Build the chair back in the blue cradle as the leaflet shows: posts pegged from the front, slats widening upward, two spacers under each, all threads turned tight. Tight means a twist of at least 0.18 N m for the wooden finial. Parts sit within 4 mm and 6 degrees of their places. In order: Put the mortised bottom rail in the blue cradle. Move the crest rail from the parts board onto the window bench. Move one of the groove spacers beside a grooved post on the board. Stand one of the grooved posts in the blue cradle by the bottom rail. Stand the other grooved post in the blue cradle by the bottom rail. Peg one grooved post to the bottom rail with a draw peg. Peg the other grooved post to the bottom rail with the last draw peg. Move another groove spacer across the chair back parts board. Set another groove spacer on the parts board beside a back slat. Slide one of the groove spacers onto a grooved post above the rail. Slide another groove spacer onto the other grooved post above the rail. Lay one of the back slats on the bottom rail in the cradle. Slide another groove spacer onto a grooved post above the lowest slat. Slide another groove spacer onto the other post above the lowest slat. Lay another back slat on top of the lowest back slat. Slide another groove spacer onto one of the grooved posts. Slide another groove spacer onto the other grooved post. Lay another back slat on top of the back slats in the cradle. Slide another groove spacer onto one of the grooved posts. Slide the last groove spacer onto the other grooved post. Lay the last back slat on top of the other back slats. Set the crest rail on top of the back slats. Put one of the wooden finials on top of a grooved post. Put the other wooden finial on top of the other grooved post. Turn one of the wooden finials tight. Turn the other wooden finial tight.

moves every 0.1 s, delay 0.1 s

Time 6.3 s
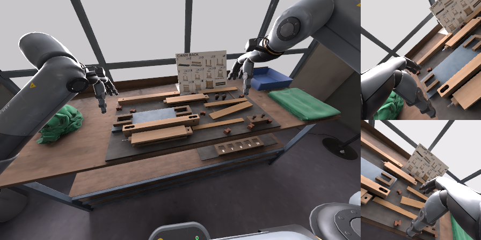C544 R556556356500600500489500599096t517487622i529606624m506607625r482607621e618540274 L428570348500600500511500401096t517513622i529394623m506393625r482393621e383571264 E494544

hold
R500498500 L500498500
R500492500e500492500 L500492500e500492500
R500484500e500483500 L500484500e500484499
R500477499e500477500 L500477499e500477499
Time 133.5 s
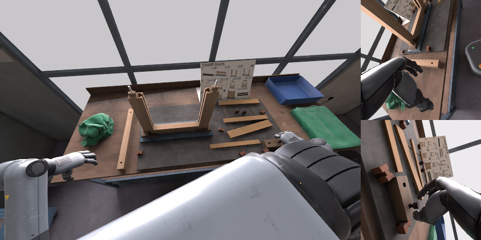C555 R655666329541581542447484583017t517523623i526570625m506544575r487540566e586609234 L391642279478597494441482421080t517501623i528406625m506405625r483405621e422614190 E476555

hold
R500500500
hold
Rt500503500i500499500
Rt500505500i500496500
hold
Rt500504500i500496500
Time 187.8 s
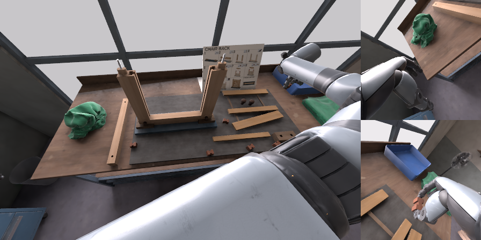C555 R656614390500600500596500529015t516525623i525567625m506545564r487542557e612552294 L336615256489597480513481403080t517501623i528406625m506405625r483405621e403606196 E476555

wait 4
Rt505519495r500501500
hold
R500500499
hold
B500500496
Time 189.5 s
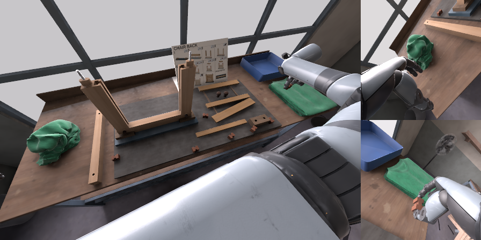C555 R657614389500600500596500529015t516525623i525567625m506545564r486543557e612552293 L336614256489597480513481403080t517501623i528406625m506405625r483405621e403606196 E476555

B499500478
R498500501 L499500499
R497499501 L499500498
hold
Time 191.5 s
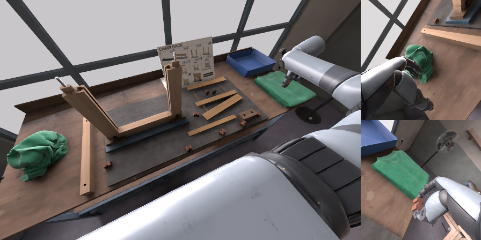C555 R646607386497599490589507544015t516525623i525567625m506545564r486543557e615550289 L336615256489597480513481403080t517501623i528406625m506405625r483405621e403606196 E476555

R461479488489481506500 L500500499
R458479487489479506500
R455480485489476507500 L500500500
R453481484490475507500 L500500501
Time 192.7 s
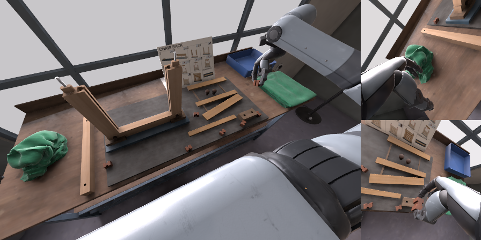C555 R588588364509587452501548588015t516525623i525567625m506545564r486543557e617549283 L336615256489597480513481403080t517501623i528406625m506405625r483405621e403606196 E476555

R448508481497473509500t505519495i498481493
R448511481498473510500e498502504
R449514481499473510500e498499505
R450517480500473510500
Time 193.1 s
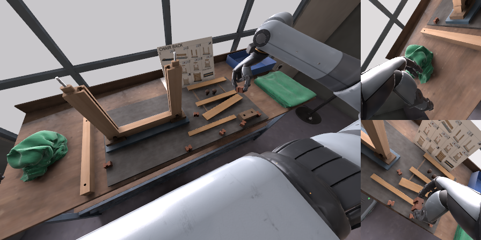C555 R566591356518587454461550577015t517524623i525567625m506545564r486543557e616549285 L336615256489597480513481403080t517501623i528406625m506405625r483405621e403606196 E476555

R451519481502474510500
R452521481502475510500
R455522482503476510500
R457523482503478510500e496505510
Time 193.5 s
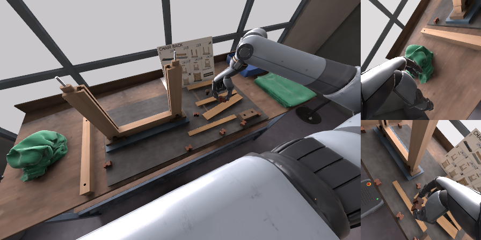C555 R546599347523590463428542556015t517524623i525567625m506545564r486543557e615549289 L336614256489597480513481403080t517501623i528406625m506405625r483405621e403606196 E476555

R460524483503480510500
R463525485504481509500
R463527485505481509500
R462529484505481510500
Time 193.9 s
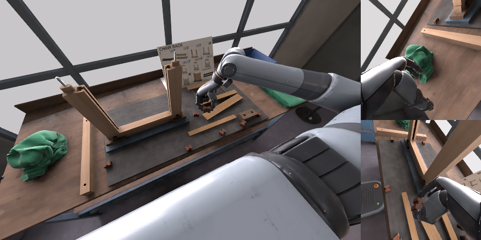C555 R529609340522594474410529532015t517524623i525567625m506545564r486543557e612554294 L336615256489597480513481403080t517501623i528406625m506405625r483405621e403606196 E476555

R462532483505480510500
R461534482506480510500
R461535482507480511500
R463537482507481510500
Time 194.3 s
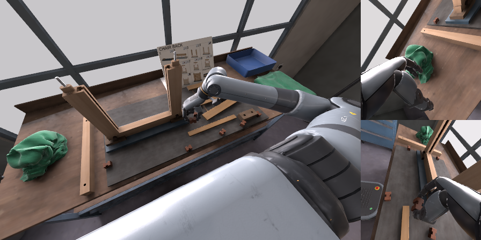C555 R513623333514598486401515505015t518524623i525567625m506545564r486543557e607568298 L336615256489597480513481403080t517501623i528406625m506405625r483405621e403606196 E476555

R468537484507483509500
R473536487506486508500
R482533491504491506500
R490529495503495504500
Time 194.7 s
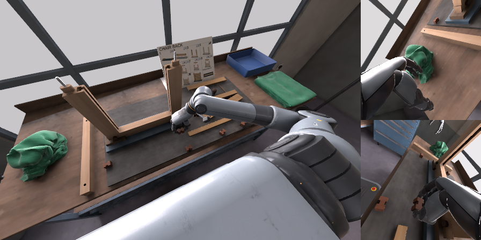C555 R499638327503600498402502481015t518524623i525567625m506545564r486543557e600582298 L336615256489597480513481403080t517501623i528406625m506405625r483405621e403606196 E476555

R496523498
R499516499
R500510500
R500505500500500500500
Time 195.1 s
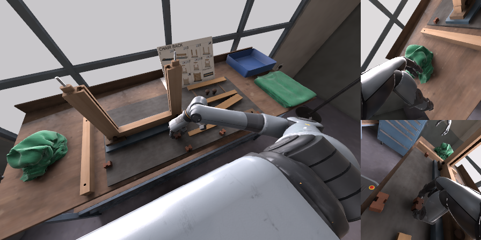C555 R496648326499600500403499477015t518524623i525567625m506545564r486543557e598587297 L336615256489597480513481403080t517501623i528406625m506405625r483405621e403606196 E476555

R500502500
Rt502519495
hold
hold
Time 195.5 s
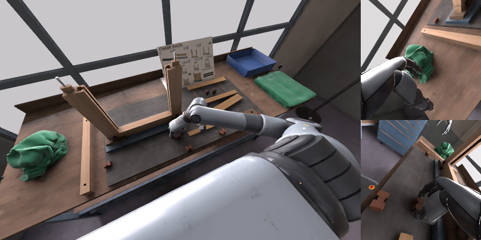C555 R496649326499600500403499477015t517524623i525567625m506545564r486543557e598588297 L336615256489597480513481403080t517501623i528406625m506405625r483405621e403606196 E476555

hold
hold
hold
hold
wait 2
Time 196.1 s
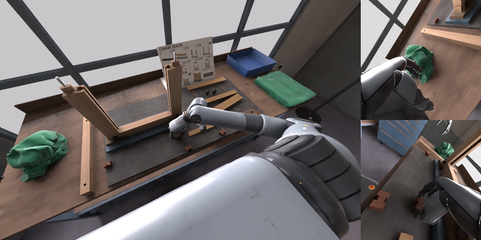C555 R496649326499600500403499477015t516524623i525567625m506545564r486543557e598588297 L336615256489597480513481403080t517501623i528406625m506405625r483405621e403606196 E476555

hold
hold
hold
Rt505519495
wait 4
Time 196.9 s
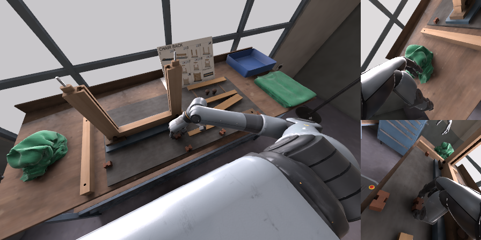C555 R496649326499600500403499477015t517524623i525567625m506545564r486543557e598588297 L336615256489597480513481403080t517501623i528406625m506405625r483405621e403606196 E476555

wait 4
Rt502510498i499491498
Rt499500500i500499500
Rt500499500i500501500
Rt500499500i500501500
Rt501498500i500502500
Rt500498500i500502500
Rt501494500i501506500m500499504r500499504
Rt500496500m500499507r500499505
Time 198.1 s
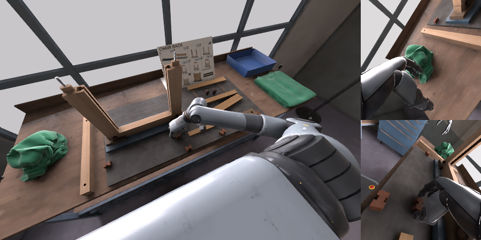C555 R496649326499600500403499477020t517521624i526570625m506545564r486543557e598588297 L336615256489597480513481403080t517501623i528406625m506405625r483405621e403606196 E476555

Rm500499507r500499505
Ri500501500m500500506r500499505
Rm500500504r500499504
Rm500500503r500499504
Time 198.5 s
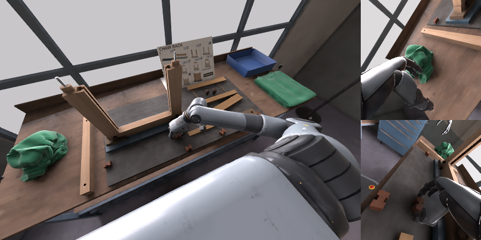C555 R496649326499600500403499477025t517517624i526575625m506543571r487542563e598588297 L336615256489597480513481403080t517501623i528406625m506405625r483405621e403606196 E476555

hold
hold
R500497500
R500491500
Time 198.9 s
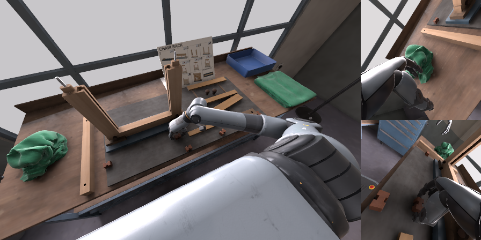C555 R496649326499600500403499477025t517517624i526575625m506543574r487541566e598588297 L336615256489597480513481403080t517501623i528406625m506405625r483405621e403606196 E476555

R500483500
R500476500
R500475500
R500480500
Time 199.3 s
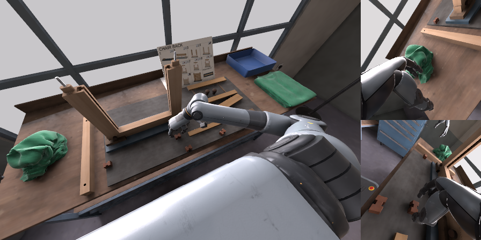C555 R496641326499600500403499477025t517517624i526575625m506543574r487541566e599585298 L336615256489597480513481403080t517501623i528406625m506405625r483405621e403606196 E476555

R500487500
hold
hold
hold
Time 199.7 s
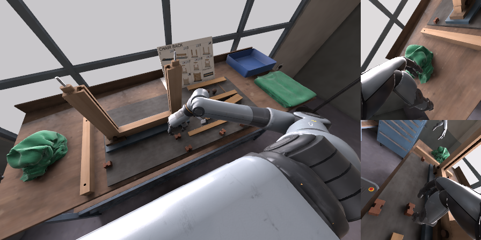C555 R496637326499600500403500477025t517517624i526575625m506543574r487541566e600583299 L336615256489597480513481403080t517501623i528406625m506405625r483405621e403606196 E476555

R500498500 L500498500
R500493500e500493500 L500493500e500493500
R500485500e500485500 L500485500e500485500
R500479499e500479500 L500478500e500479500
R500474499e501477501 L500473499e498477501
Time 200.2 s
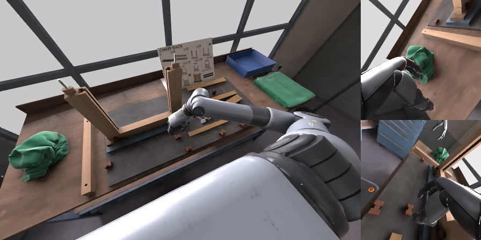C555 R496636326499600500403500477025t517517624i526575625m506543574r487541566e600583299 L336614256489597480513481403080t517501623i528406625m506405625r483405621e403606196 E476555

R500474500e501477501 L500474500e498478501
R500478500e500479500 L500478500e499479500
R500481500e500480500 L500481500e501480500
R500480500e500480500 L500480500e501480500
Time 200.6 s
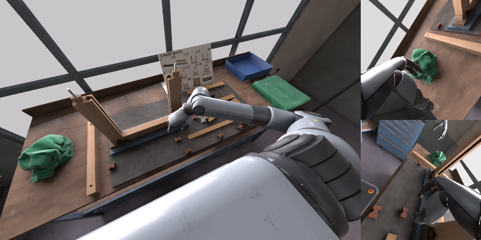C555 R496635326499600500403500477025t517517624i526575625m506543574r487541566e600582299 L336613256489597480513481403080t517501623i528406625m506405625r483405621e402605196 E476555

R501480500e500479500 L501480500e500479500
R501480500e500479500 L501479500e500479499
R500480500e500480500 L500480500e500479500
R500483500e499481499 L500483500e501480500
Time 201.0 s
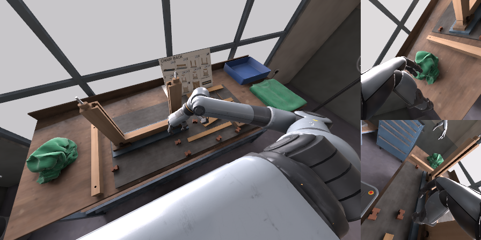C555 R496635326499600500403500477025t517517624i526575625m506543574r487541566e600582299 L336613255489597480513481403080t517501623i528406625m506405625r483405621e403605196 E476555

R500489500e499486499 L500490500e503485499
L500497500
hold
hold
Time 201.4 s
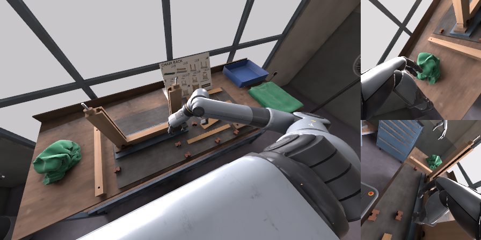C555 R496637326500600500403500477025t517517624i526575625m506543574r487541566e600583299 L336615256489597480513481403080t517501623i528406625m506405625r483405621e403606196 E476555

hold
hold
R504501504499506501500i500499500
R508502509497513502500t500506499i499494499
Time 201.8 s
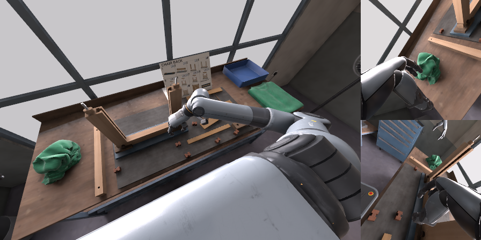C555 R496637326499600500403499478025t517517624i526575625m506543574r487541566e600583299 L336615256489597480513481403080t517501623i528406625m506405625r483405621e403606196 E476555

R513504514495520503500t500502500i500498500
R518505519494526504500t501504500i500496500
R520506521494530504500t501510499i499491498m500500498r500500498
R520506521494531504500t500501500i500499500m500500501r500499500
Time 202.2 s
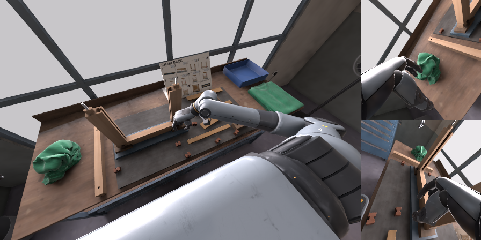C555 R502639333494600493401494511020t517521623i526571625m506543574r487541566e604582293 L336615256489597480513481403080t517501623i528406625m506405625r483405621e403606196 E476555

R520507521494531504500i500503500
R521509521494531504500r500500501
R520510521494531504500e501519471
R520511521493531504500e496524470
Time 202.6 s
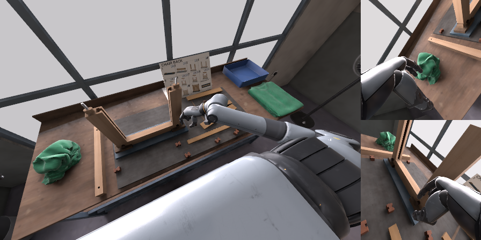C555 R510642342483598489417492554019t517522623i526571624m506543575r487540566e609584283 L336615256489597480513481403080t517501623i528406625m506405625r483405621e403606196 E476555

R520513520493531504500
R520515520494531504500
R520518520494531504500
R519520520494532504500
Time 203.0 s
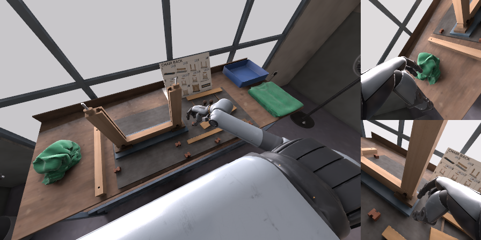C555 R518647351471595489450495587020t517521623i526572624m506543575r487540566e605595271 L336615256489597480513481403080t517501623i528406625m506405625r483405621e403606196 E476555

R519523520494532504500
R519526520493531503500
R518528519493530503500
R516528518494528503500
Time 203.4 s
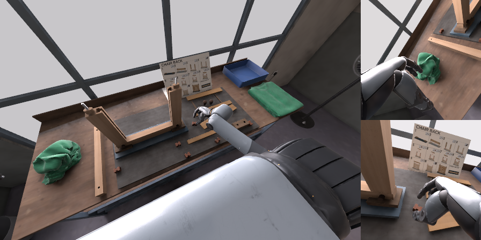C555 R527657360461592495495503600020t517521623i526572624m506543575r487540566e594607262 L336615256489597480513481403080t517501623i528406625m506405625r483405621e403606196 E476555

R513524514496523502500
R508518510497516502500
R504509505499509501500
R500503502
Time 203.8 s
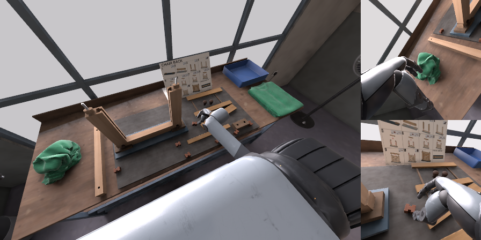C555 R533666366457590501525510596020t517521623i526572624m506543575r487540566e583615259 L336615256489597480513481403080t517501623i528406625m506405625r483405621e403606196 E476555

hold
R499500500
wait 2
R500499500
R500499501
hold
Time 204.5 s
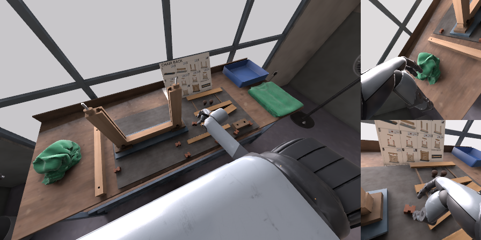C555 R533667366457590502526510596020t517521623i526572624m506543575r487540566e581616259 L336615256489597480513481403080t517501623i528406625m506405625r483405621e403606196 E476555

hold
hold
R499504499
R498509499
R497514499499501500500
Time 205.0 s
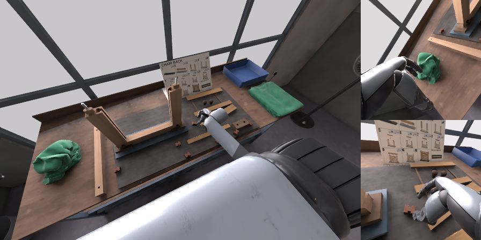C555 R533667367457590502526510596020t517521623i526572624m506543575r487540566e581616259 L336615256489597480513481403080t517501623i528406625m506405625r483405621e403606196 E476555

R497516499
R497516499
R498513499
R499510499
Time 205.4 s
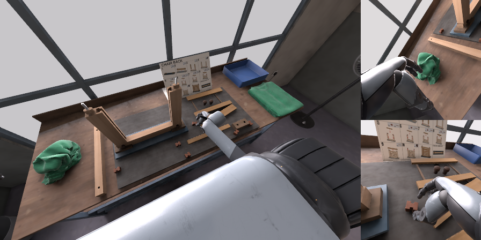C555 R531674366457590502527511596020t517521623i526572624m506543575r487540566e578617259 L336615256489597480513481403080t517501623i528406625m506405625r483405621e403606196 E476555

R499507500
hold
R500501500
hold
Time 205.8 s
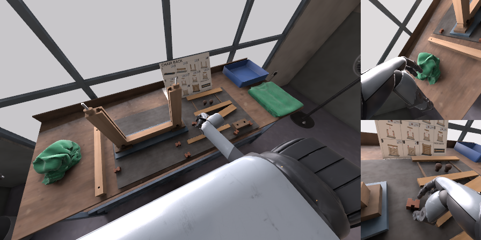C555 R531677366457590502527510596020t517521623i526572624m506543575r487540566e577618259 L336615256489597480513481403080t517501623i528406625m506405625r483405621e403606196 E476555

hold
R500500500
Rt500503500i500499500
Rt500505500i500497500
hold
Rt500504500i500497500
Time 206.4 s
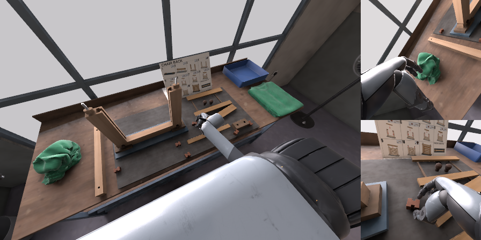C555 R531677366457590502527511596016t517525623i526570624m506543575r487540566e577618259 L336615256489597480513481403080t517501623i528406625m506405625r483405621e403606196 E476555

Rt500503500i500497500
Rt500503500i500497500
Rt500503500i500497500
Rt500503500i500497500
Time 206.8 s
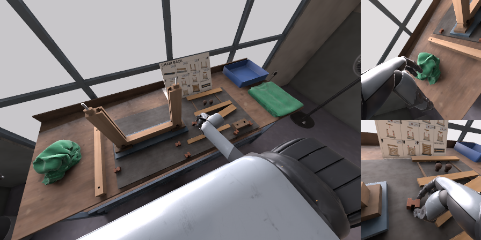C555 R531677366457590502527511596010t517528623i525567624m506543575r487540566e577618259 L336615256489597480513481403080t517501623i528406625m506405625r483405621e403606196 E476555

Rt500503500i500497500
Rt500499500i500499500
Rt501505499i500495499m500500499r500500499
Rt501513496i499488496m500500497r500500497
Rt502519494i499483494
Rm500500497r500500497
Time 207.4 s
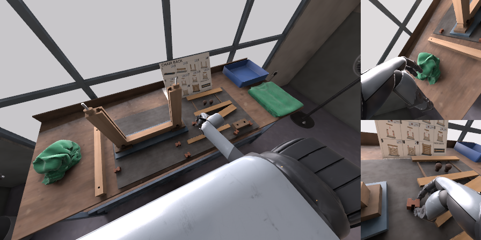C555 R531677366457590502527511596007t517531623i525564624m506543574r487541565e577618259 L336615256489597480513481403080t517501623i528406625m506405625r483405621e403606196 E476555

Ri499483494m500500497r500500497
Rt504517495m500500497
Rm500500497r500500497
Rm500500497r500500497
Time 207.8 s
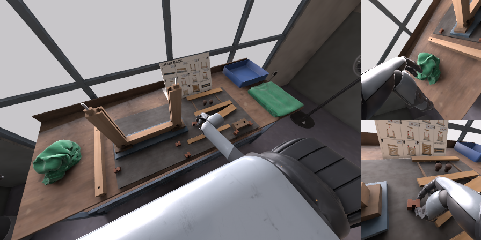C555 R531677366457590502527511596005t515532623i525563624m506544570r487541562e577618259 L336615256489597480513481403080t517501623i528406625m506405625r483405621e403606196 E476555

hold
Rm500500497r500501497
hold
R500499500m500500497
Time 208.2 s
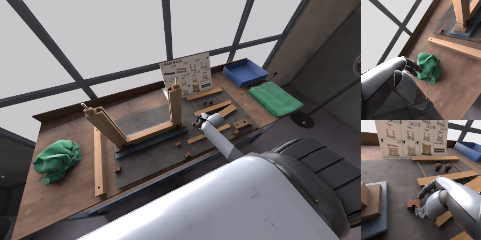C555 R531677366457590502527511596005t515532623i525563624m506544567r487541558e577618259 L336615256489597480513481403080t517501623i528406625m506405625r483405621e403606196 E476555

R500494500m500501498r500501499
R500488500
R500481500
R500478500
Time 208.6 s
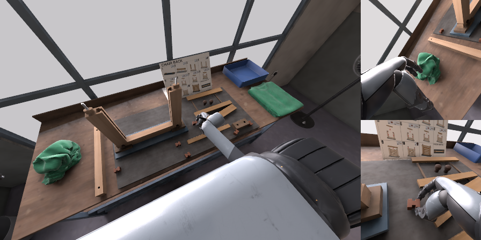C555 R531674366457590502527511596005t515532623i525563624m506544564r487542557e578617259 L336615256489597480513481403080t517501623i528406625m506405625r483405621e403606196 E476555

R500480500
R500484499
R496485493500499499500
R490482486499498499500t506517495m500501499r500501500e506498494
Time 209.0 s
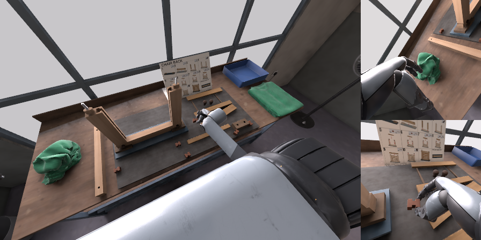C555 R531666366457590502527510596005t515532623i525563624m506544564r486542556e579617258 L336615256489597480513481403080t517501623i528406625m506405625r483405621e403606196 E476555

R484475478498497498500
R480468472498497498500
R476465469498496498500
R474464470497495497500
